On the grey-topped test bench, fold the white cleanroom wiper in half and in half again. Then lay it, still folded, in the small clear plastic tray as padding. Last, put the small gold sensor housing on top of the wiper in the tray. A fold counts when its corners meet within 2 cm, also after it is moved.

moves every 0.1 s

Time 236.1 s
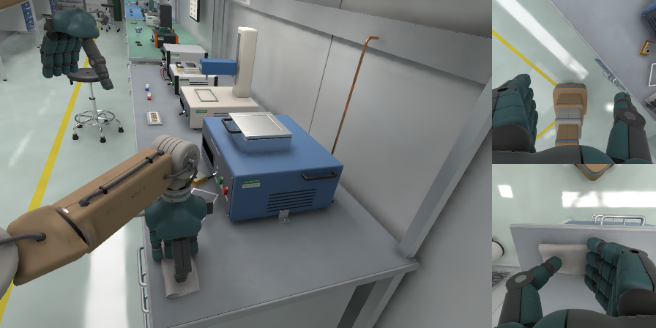C532 R475639371502600494467507594047t500462680i543535684m514535684r486535684l457535684e428572305 L386570478500600500590500456157t500597680i543407683m514407683r486407683l457407683e319528432

R499500502500493500500
R499499505499488500500
R499499507499484500500m500501500
R499500509499482499500r500501500
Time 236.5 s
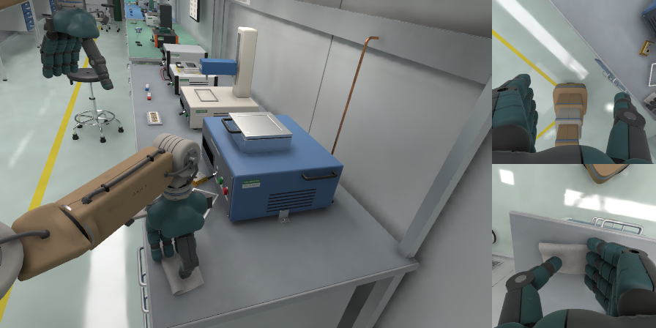C532 R476639374503600494449507586047t500462680i543535683m514535683r486535683l457535683e428573307 L386570478500600500590500456157t500597680i543407683m514407683r486407683l457407683e319528432

R499500509500481499500
R498499509500481500500
R498499509500481500500
R497500509499481499500m500502500r500502500
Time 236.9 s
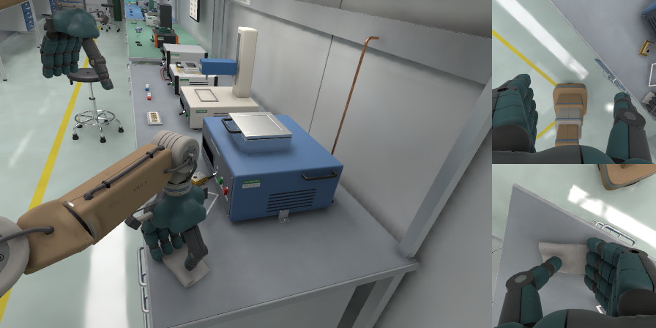C532 R476639378505600496427506568047t500462680i543535683m514535683r486535683l457535683e427574310 L386570478500600500590500456157t500597680i543407683m514407683r486407683l457407683e319528432

R496500509499482499500
R495500509500482500500
R494499508500481500500
R494499508500481499500
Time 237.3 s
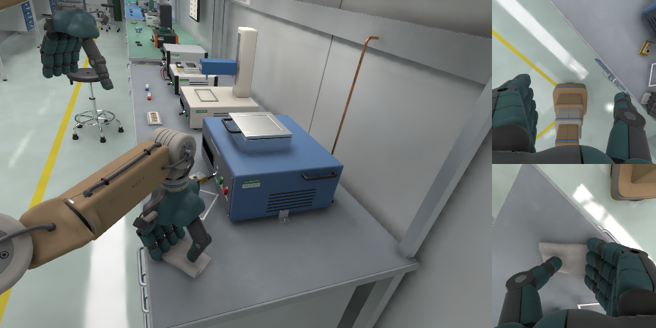C532 R474639382506600497411507546047t500462680i543535683m514535683r486535683l457535683e426576312 L386570478500600500590500456157t500597680i543407683m514407683r486407683l457407683e319528432

R494500508500481499500
R493500508500481500500
R492500508500481500500
R492500507500481500500m500502500r500502500
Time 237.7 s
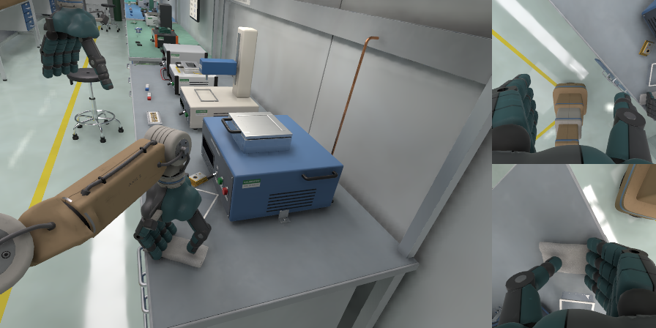C532 R472639386506600499402506519047t500462680i543535683m514535683r486535683l457535683e425577314 L386570478500600500590500456157t500597680i543407683m514407683r486407683l457407683e319528432

R492499507500481499500
R491500507500481499500
R490500506500481500500
R489500505499481500500
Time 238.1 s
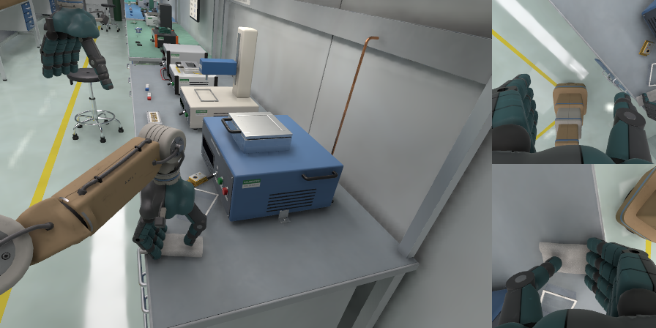C532 R469639389506600501401506491048t500462680i543535683m514535683r486535683l457535683e424579315 L386570478500600500590500456157t500597680i543407683m514407683r486407683l457407683e319528432

R488500505500482499500m500503501r500503501
R487500504500484499500
R487500502500487500500
R490500500500491500500
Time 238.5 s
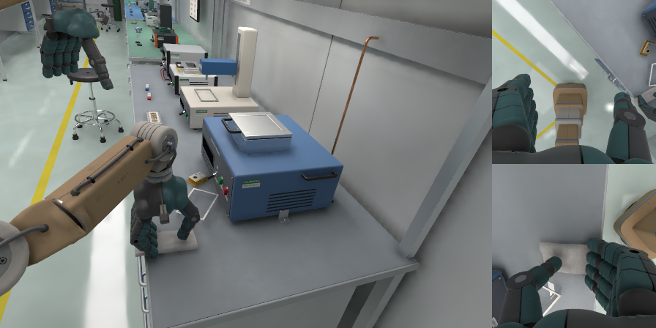C532 R464639390506600502405507470048t500462680i543536684m514536684r486536684l457536684e422581315 L386570478500600500590500456157t500597680i543407683m514407683r486407683l457407683e319528432

hold
hold
hold
R494489498501500496500m500502500r500502500
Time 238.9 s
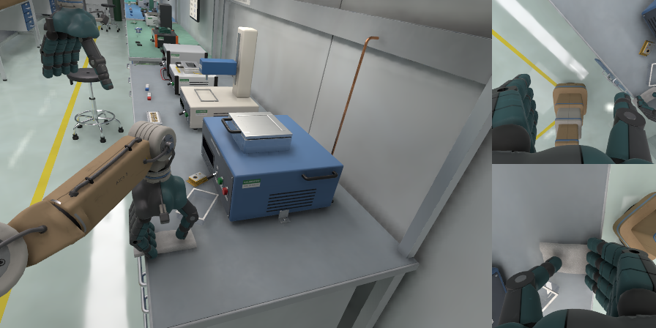C532 R464638390507600502405507468048t500462680i543536684m514536684r486536684l457536684e422581314 L386570478500600500590500456157t500597680i543407683m514407683r486407683l457407683e319528432

R489481497503500491500
R481482495506499483500m500501500r500501500 L496498497
R475488492507499478500m500499500r500499500
R474493492507500478500
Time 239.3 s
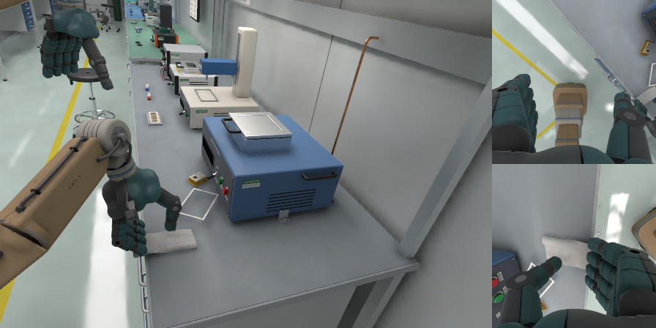C532 R456632388532594511411534469049t500462680i543536684m514536684r486536684l457536684e415586304 L386570477500600500590500456157t500597680i543407683m514407683r486407683l457407683e319528432

R478495494507500481500
R480496494506500483500
R481497494506500483500
R482501494506500483500
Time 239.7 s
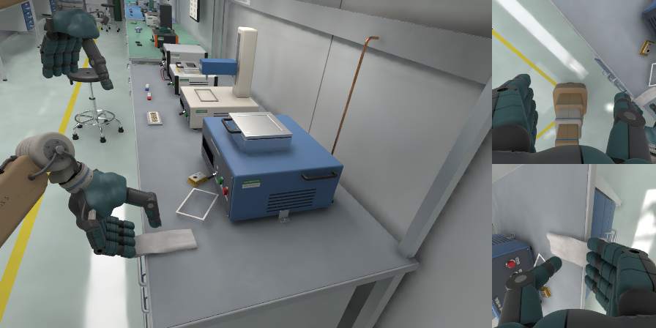C532 R449631386554582519423558474048t500462680i543536684m514536684r486536684l457536684e392598297 L386570478500600500590500456157t500597680i543407683m514407683r486407683l457407683e319528432

R484504494505500483500
R484505495505500483500
R485508495505501483500
R487520495506501481500
